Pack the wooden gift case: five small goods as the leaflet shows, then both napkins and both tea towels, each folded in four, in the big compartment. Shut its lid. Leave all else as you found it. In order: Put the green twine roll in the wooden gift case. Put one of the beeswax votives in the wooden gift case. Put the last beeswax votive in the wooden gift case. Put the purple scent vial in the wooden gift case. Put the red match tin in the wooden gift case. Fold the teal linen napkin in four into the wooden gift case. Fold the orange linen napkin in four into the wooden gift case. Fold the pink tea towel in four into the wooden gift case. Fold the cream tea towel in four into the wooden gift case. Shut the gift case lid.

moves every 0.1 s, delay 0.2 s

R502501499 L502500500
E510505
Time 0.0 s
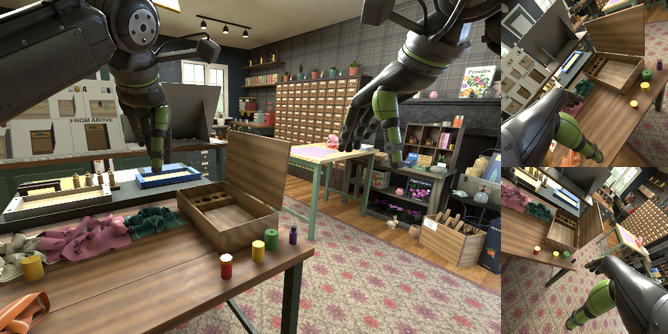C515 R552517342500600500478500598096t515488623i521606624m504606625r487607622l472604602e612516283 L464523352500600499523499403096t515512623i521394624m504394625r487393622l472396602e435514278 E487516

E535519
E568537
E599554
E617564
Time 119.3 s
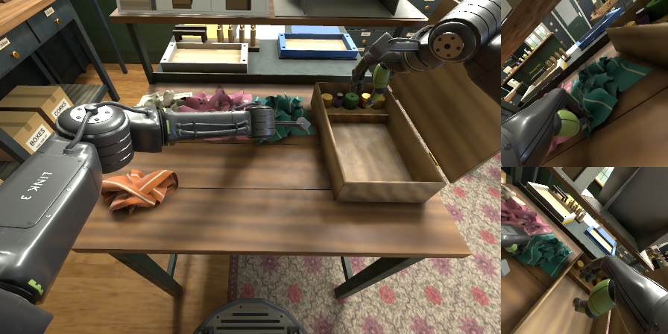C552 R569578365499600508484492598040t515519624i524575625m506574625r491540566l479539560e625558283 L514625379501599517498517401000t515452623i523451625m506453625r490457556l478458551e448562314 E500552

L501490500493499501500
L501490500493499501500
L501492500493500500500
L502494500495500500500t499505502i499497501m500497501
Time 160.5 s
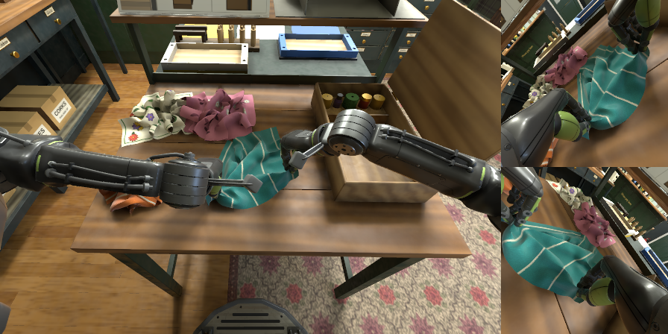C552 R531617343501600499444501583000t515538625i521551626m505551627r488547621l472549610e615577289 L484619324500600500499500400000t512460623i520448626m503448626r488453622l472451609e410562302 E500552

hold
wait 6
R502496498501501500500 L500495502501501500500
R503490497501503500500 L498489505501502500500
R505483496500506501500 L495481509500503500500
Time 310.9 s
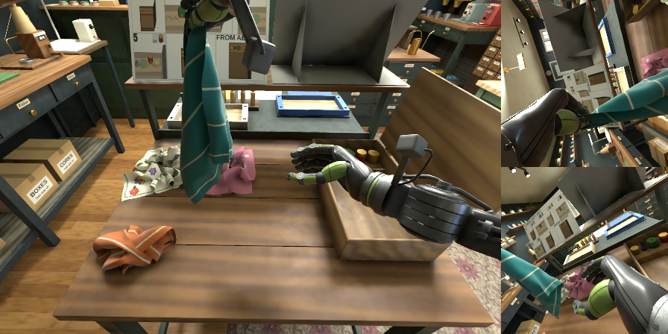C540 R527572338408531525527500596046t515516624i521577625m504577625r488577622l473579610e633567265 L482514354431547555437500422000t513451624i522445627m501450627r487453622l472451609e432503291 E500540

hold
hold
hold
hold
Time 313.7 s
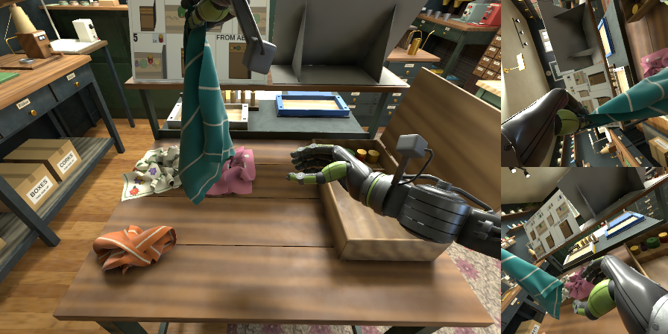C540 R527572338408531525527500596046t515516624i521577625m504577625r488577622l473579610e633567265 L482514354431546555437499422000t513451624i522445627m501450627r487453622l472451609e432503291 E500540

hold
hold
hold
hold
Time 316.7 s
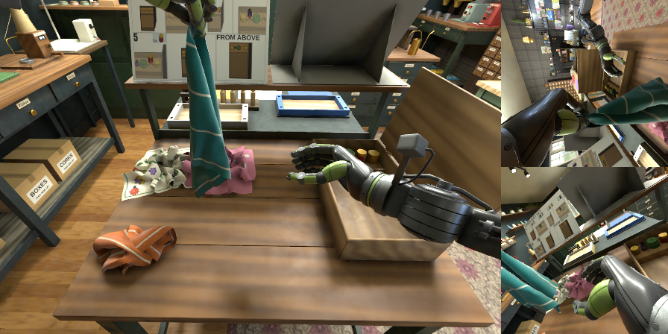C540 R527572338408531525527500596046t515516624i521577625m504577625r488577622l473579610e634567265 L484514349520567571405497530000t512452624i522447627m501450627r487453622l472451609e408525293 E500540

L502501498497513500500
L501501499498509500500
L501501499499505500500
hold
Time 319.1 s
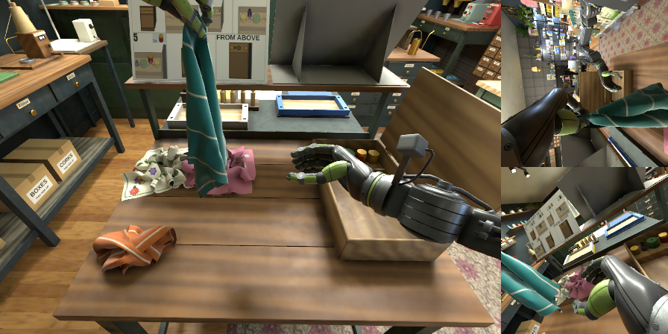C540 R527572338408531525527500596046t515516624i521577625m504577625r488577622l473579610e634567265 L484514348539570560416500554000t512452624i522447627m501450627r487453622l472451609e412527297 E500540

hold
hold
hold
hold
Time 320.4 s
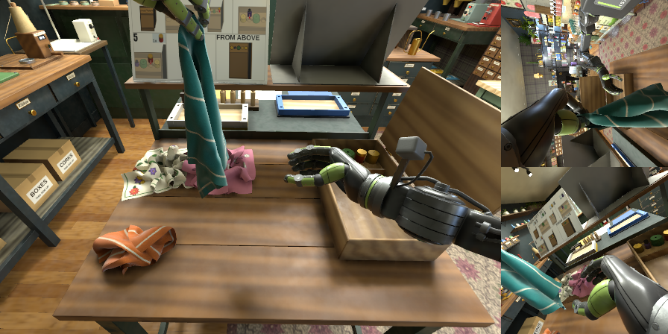C540 R525572336407529522523501597046t515516624i521577625m504577625r488577622l473579610e633568266 L483514346545569556421501562000t512452624i522447626m501450627r487453622l472451609e412529297 E500540

R488504492501493503500 L494503486502516497500
R488504492501493503500 L494503486502516497500e494508499
R488503492500493504500 L495503485502515497500
R489503491500493503500 L495503485502515497500
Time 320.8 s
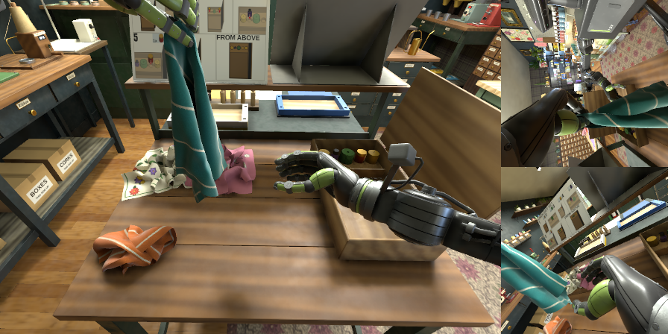C540 R519573333404525512512501599046t515516624i521577625m504577625r488577622l473579610e632570268 L480515340560565547437502578000t512452624i522447626m501450627r487453622l472451609e411534298 E500540

R488504491500493503500 L495503486501516497500
R488504492501492503500 L495502486501516497500
R488504492500492503500 L495502486502515497500
R488503492500493503500 L495503486502515498500
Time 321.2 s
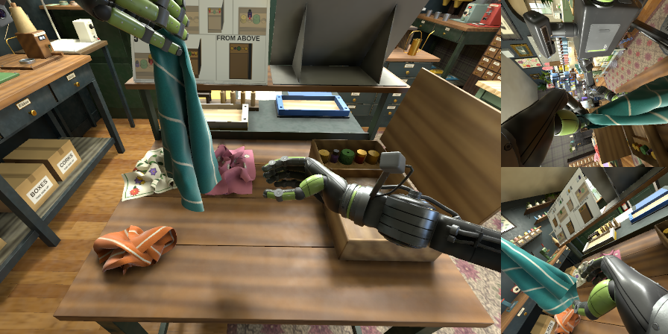C540 R513574329402521501502501600046t515516624i521577625m504577625r488577622l473579610e630573270 L478516334573560533457503590000t512452624i522447626m501450627r487453622l472451609e411537299 E500540

R488503492500493503500 L495503486502516498500
R488504492500493503500 L495503487501515497500e500503501
R491503494501495503500 L497502489501512498500
R494503495500496502500 L498501491501509499500
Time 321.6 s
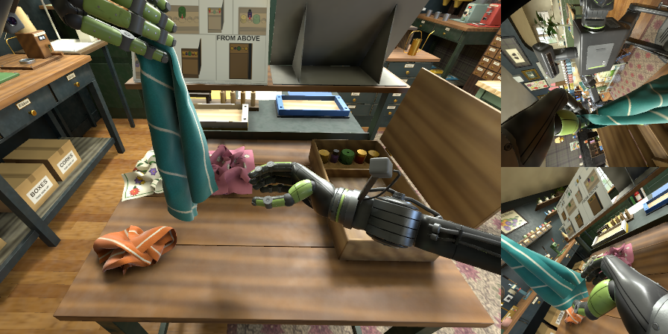C540 R507575326402516490490501600046t515516624i521577625m504577625r488577622l473579610e628574273 L475517328581556517479501598000t512452624i522447626m501450627r487453622l472451609e413540301 E500540

R498501496 L500501495501505499500
L501501498
hold
hold
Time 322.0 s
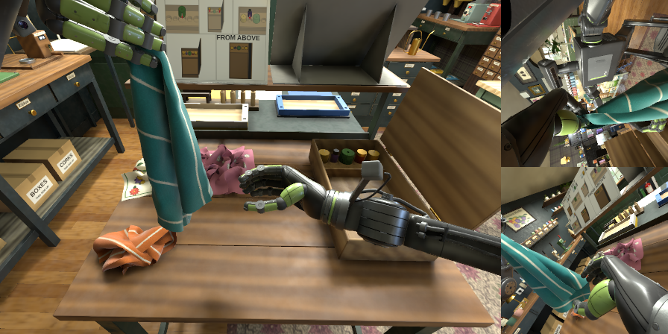C540 R504576324402514484484501599046t515516624i521577625m504577625r488577622l473579610e626575275 L474517324584553506492500600000t512452624i522447626m501450627r487453622l472451609e413540301 E500540

hold
hold
hold
R501501499
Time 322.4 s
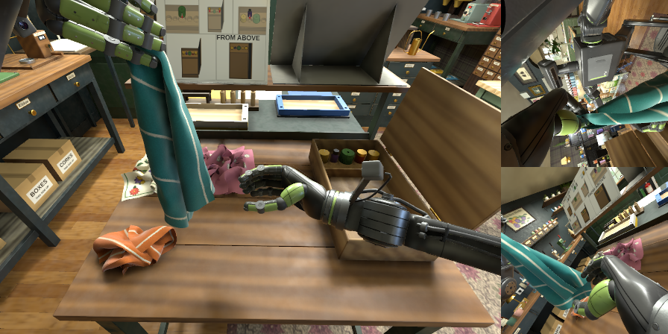C540 R504576323402514484484501599046t515516624i521577625m504577625r488577622l473579610e626575275 L474517324584553506492500600000t512452624i522447626m501450627r487453622l472451609e413540301 E500540

hold
hold
hold
hold
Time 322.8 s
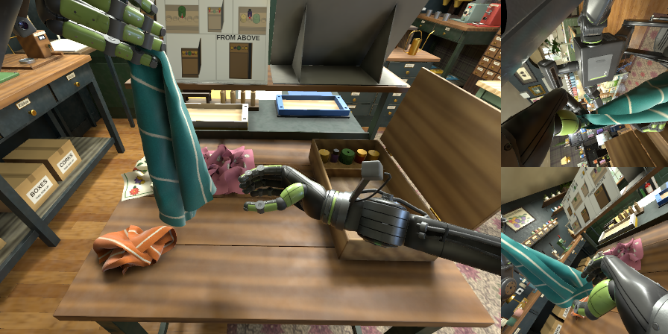C540 R504576323402514484484501599046t515516624i521577625m504577625r488577622l473579610e626575275 L474517324584553506492500600000t512452624i522447626m501450627r487453622l472451609e413540301 E500540

hold
hold
hold
hold
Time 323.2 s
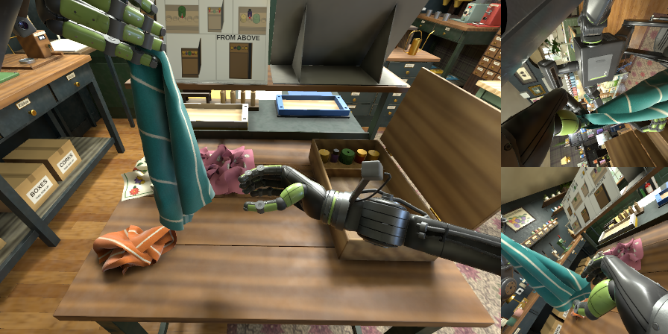C540 R504576323402514484484501599046t515516624i521577625m504577625r488577622l473579610e626575275 L474517324584553506492500600000t512452624i522447626m501450627r487453622l472451609e413540301 E500540

hold
hold
hold
hold
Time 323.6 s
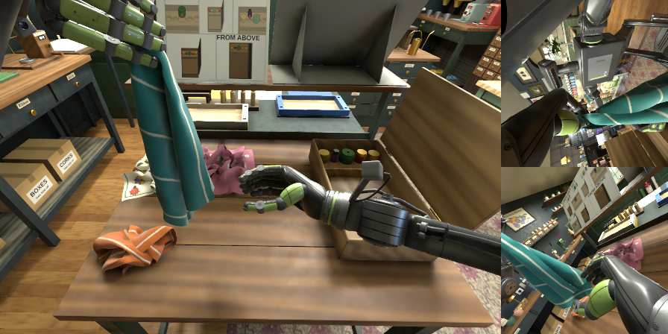C540 R504576323402514484484501599046t515516624i521577625m504577625r488577622l473579610e626575275 L474517324584553506492500600000t512452624i522447626m501450627r487453622l472451609e413540301 E500540

hold
hold
hold
hold
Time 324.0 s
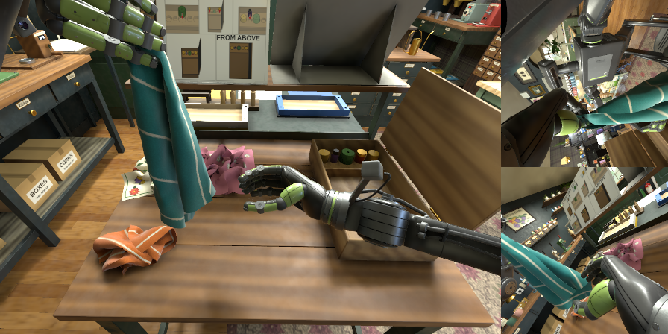C540 R504576323402514484484501599046t515516624i521577625m504577625r488577622l473579610e626575275 L474517324584553506492500600000t512452624i522447626m501450627r487453622l472451609e413540301 E500540

hold
hold
hold
hold
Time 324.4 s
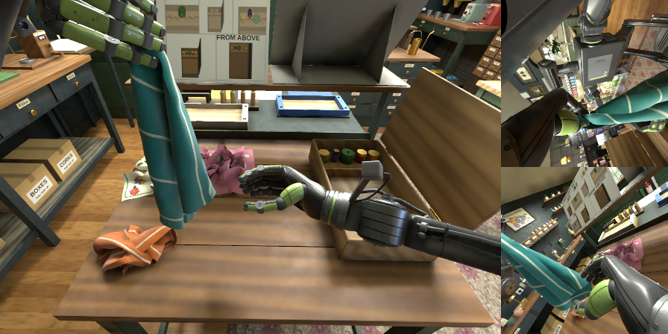C540 R504576323402514484484501599046t515516624i521577625m504577625r488577622l473579610e626575275 L474517324584553506492500600000t512452624i522447626m501450627r487453622l472451609e413540301 E500540

hold
hold
hold
hold
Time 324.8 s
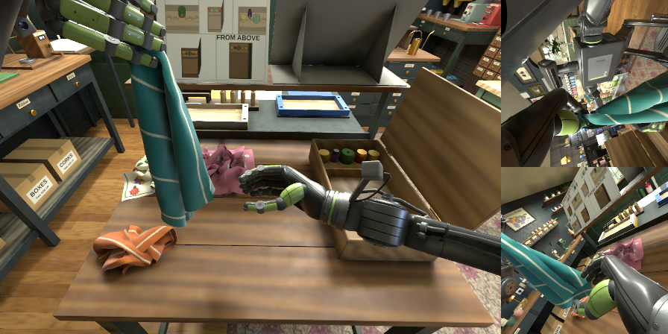C540 R504576323402514484484501599046t515516624i521577625m504577625r488577622l473579610e626575275 L474517324584553506492500600000t512452624i522447626m501450627r487453622l472451609e413540301 E500540

hold
hold
hold
hold
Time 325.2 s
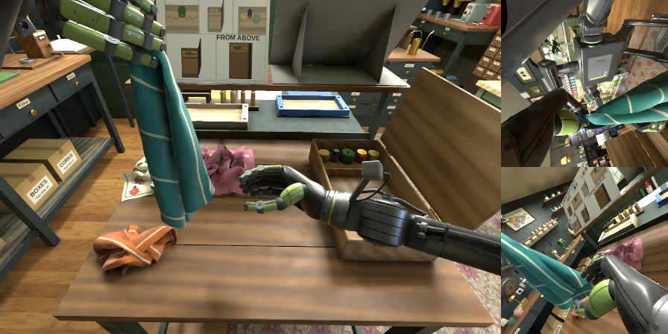C540 R504576323402514484484501599046t515516624i521577625m504577625r488577622l473579610e626575275 L474517324584553506492500600000t512452624i522447626m501450627r487453622l472451609e413540301 E500540

hold
hold
hold
hold
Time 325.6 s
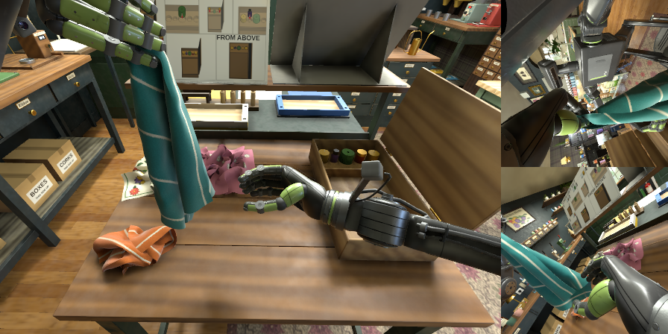C540 R504576323402514484484501599046t515516624i521577625m504577625r488577622l473579610e626575275 L474517324584553506492500600000t512452624i522447626m501450627r487453622l472451609e413540301 E500540

hold
hold
hold
hold
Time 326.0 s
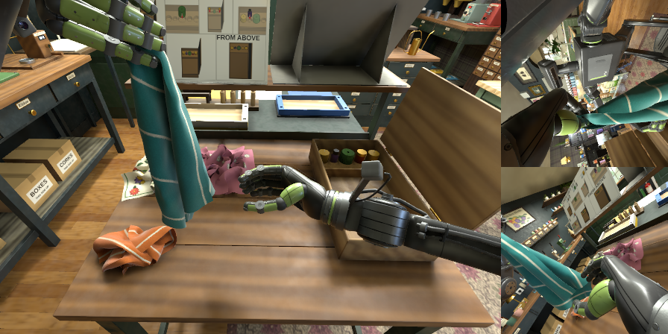C540 R504576323402514484484501599046t515516624i521577625m504577625r488577622l473579610e626575275 L474517324584553506492500600000t512452624i522447626m501450627r487453622l472451609e413540301 E500540

hold
hold
hold
hold
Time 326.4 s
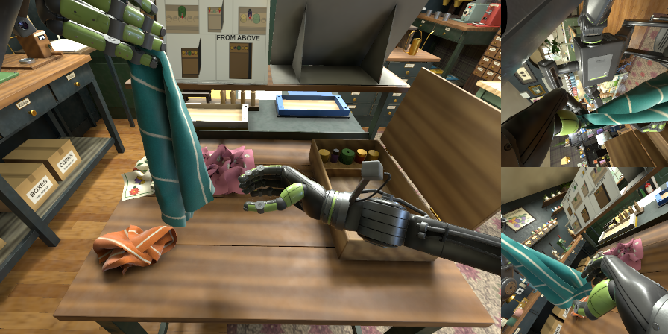C540 R504576323402514484484501599046t515516624i521577625m504577625r488577622l473579610e626575275 L474517324584553506492500600000t512452624i522447626m501450627r487453622l472451609e413540301 E500540

R497501499t500505500i500496500m500496500r500495500l500497500
R492502499i500495500m500495500e487505516
R486502499t500505500i500495500m500495500r500495500l500497500
R481501498t500504500i500496500m500496500r500497500l500496500
R479502498i500497500r500498500
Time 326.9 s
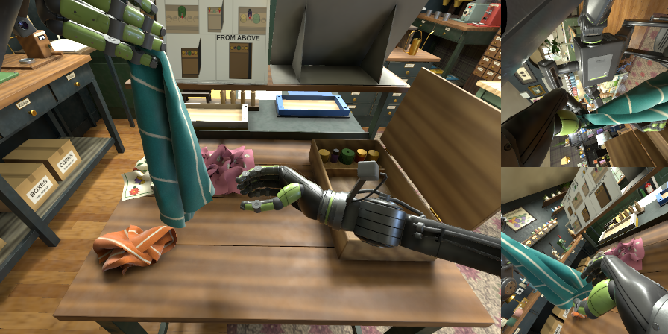C540 R502576323402514484484501599039t515519624i521574625m504574625r488573622l473577610e625576277 L474517324584553506492500600000t512452624i522447626m501450627r487453622l472451609e413540301 E500540

R479502498t500501500i500499500m500499500l500497500
R480502498t500510498i500495499m500497499
R481502498t500502500i500498500m500499500
R484501498t500509498i500495499m500497499
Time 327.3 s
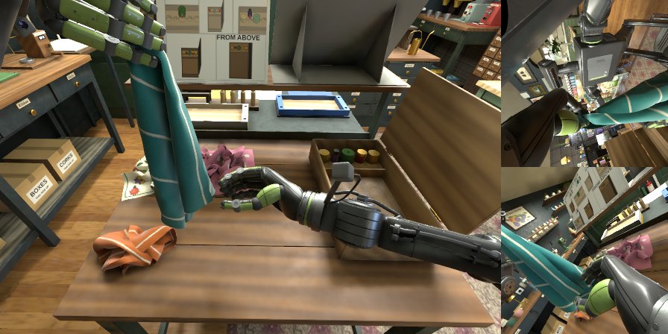C540 R493576323402514484484501599032t515523624i521570625m504570625r488570622l473573610e618581283 L474516324584553506492500600000t512452624i522447626m501450627r487453622l472451609e414540301 E500540

R489501498t500496502i500502501m500501501
R495501499t500496501
hold
hold
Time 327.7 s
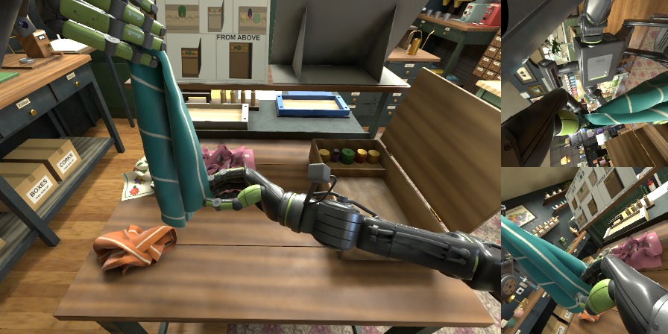C540 R485576323402514484484500599022t515530623i521566625m504568625r488570622l473572610e611586287 L474516324584553506492500600000t512452624i522447626m501450627r487453622l472451609e414540301 E500540

hold
hold
hold
hold
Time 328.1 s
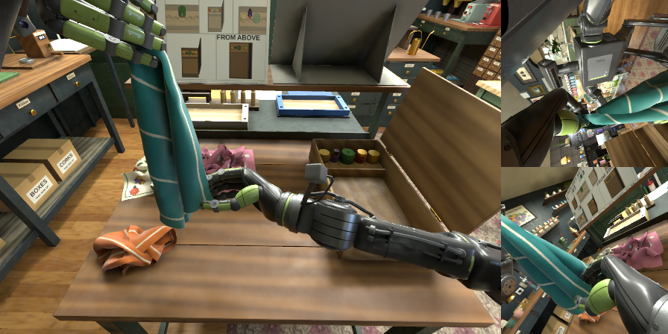C540 R485576323402514484484500599030t515524624i521569626m504569626r488570622l473572610e610586287 L474516324584553506492500600000t512452624i522447626m501450627r487453622l472451609e414540301 E500540

hold
Rt500502500i500496500m500497500r500498500l500498500
Rt500505500i500494500m500494500r500495500l500495500
R502501499i500494500
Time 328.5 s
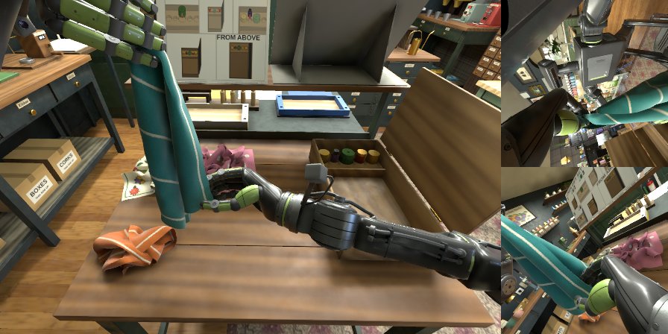C540 R485576323402514484484501599030t515524624i521569626m504569626r488570622l473572610e610586287 L474516324584553506492500600000t512452624i522447626m501450627r487453622l472451609e414540301 E500540

Rt500504500i500493500m500494500r500495500l500495500
Rt500504500i500494500m500494500r500495500l500494500
Ri500493499m500494499r500495500l500494500
Rt500504500i500493499m500494499r500495500l500494500
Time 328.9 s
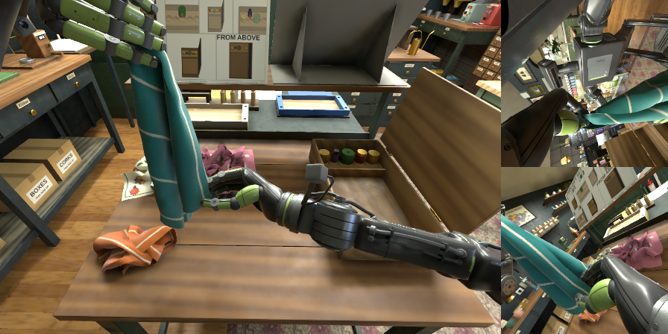C540 R485576323402514484484501599017t515530624i521560626m504562626r488564622l472566610e611586287 L474516324584553506492500600000t512452624i522447626m501450627r487453622l472451609e414540301 E500540

Rt499504500i500494500m500495500r500495500l500494500
Rt499504500i500496500m500496500r500495500l500494500
Rt500504500i500497500m500496500r500495500l500494500
Rt500505500i500495499m500495500r500495500l500494500
